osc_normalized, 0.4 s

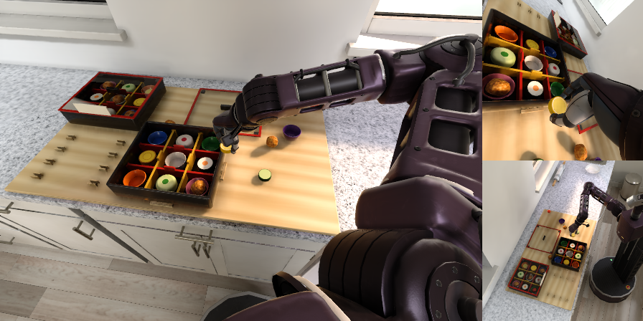R 442 -202 1025, 0 -1 -100, 98 18 0, 20, tips 13 16 105, 13 62 106, 5 37 57, -8 34 51, -18 33 47. Base. Camera 115 -43 1420, 53 -32 -79, -52 -85 0

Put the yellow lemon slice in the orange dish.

[0.197, 0.558, -0.001, 0.005, -0.003, 0.001, 0.86, 0.000, 0.000, 0.000, 0.000, 0.000, 0.000, 0.000, 0.000, 0.000, 0.000, 0.000, 0.000, 0.000, 0.000, 0.000, 0.000, 0.000, 0.000]
